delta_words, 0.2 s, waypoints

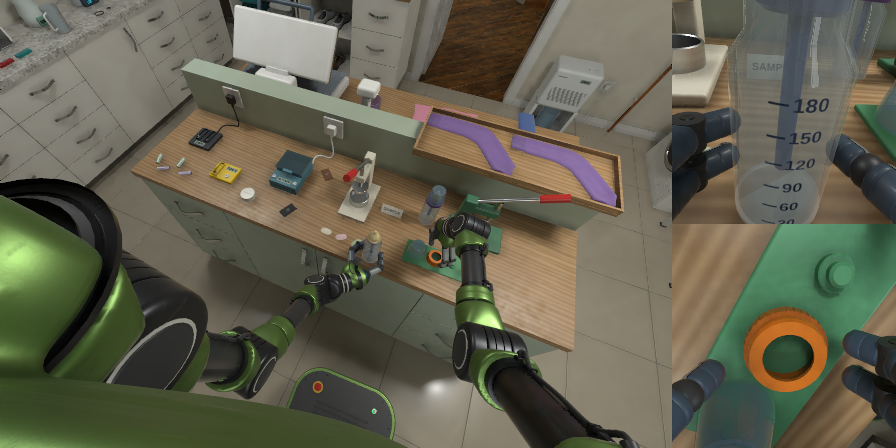R 340 901 447, 3 99 -11, 24 -11 -97, 69, tips 0 -44 145, 12 42 146, -12 42 147. L 117 901 454, 50 19 84, 86 0 -51, 50, tips 0 34 144, 12 -33 146, -12 -34 146. Base. Camera 948, 0 85 53, 100 0 0

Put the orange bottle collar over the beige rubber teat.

R down 16 near 1 ccw 1 close 1t500500500i500500500m500501499 L left 1 close 15t500468489i500529491m500531490 B500501500
